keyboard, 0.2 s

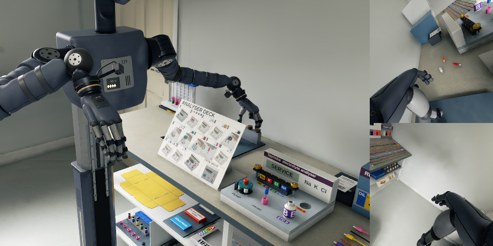R -175 436 873, 0 100 0, 66 0 -75, 96, tips 15 -12 123, 21 106 124, 4 106 125, -13 107 122, -28 104 102. L 339 745 1768, 0 100 -1, -86 0 52, 71, tips 15 -3 124, 24 -90 125, 6 -89 126, -10 -40 66, -22 -39 60. Base. Camera 894, 1 39 92, 100 -3 0

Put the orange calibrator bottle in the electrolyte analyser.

L> a21 f11 w47 q1 x1
